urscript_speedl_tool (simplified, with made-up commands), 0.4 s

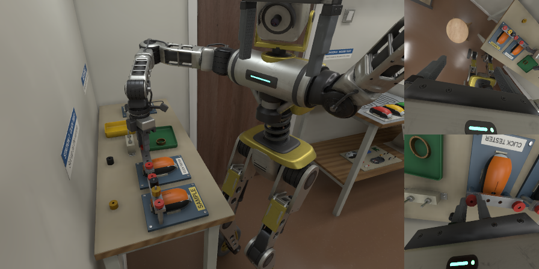R -199 467 708, 0 100 0, 66 0 -75, 23. L 111 81 364, 0 100 0, -63 0 77, 110. Base. Camera 555, 1 51 86, 100 -1 0

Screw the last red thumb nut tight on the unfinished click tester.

right: speedl(in_tool([0.002, 0.000, 0.000, 0.01, -0.01, 2.22]), a=5)
right: rq_move(231)
left: speedl(in_tool([0.000, 0.000, 0.000, 0.00, 0.00, 0.00]), a=5)
left: rq_move(0)
set_base([0.000, 0.000, 0.000])
